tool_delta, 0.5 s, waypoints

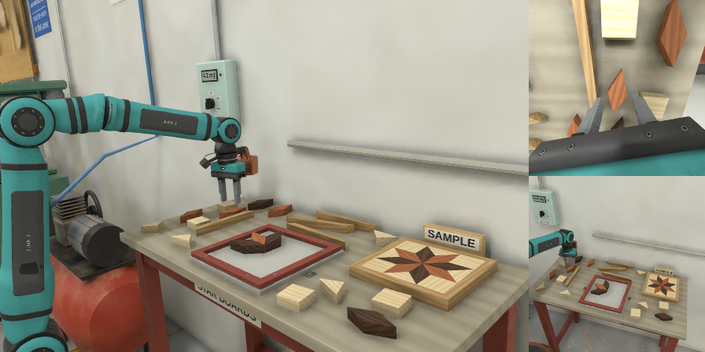R -137 377 1347, 0 100 0, -80 0 60, 48. Camera 1291, -2 22 97, 100 7 0

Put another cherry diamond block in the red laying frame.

R501500536
